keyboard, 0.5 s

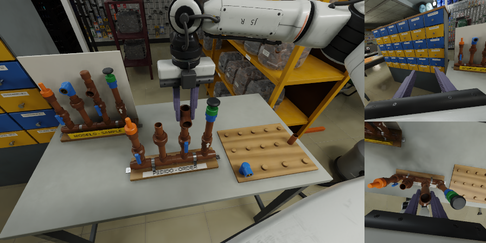R 8 323 349, 0 100 0, 99 0 16, 32. L -584 363 38, -58 20 79, 81 0 59, 62. Base. Head -24 45. Camera 606, 0 71 71, 100 0 0

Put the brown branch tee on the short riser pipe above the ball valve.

R> f24 w3 x32
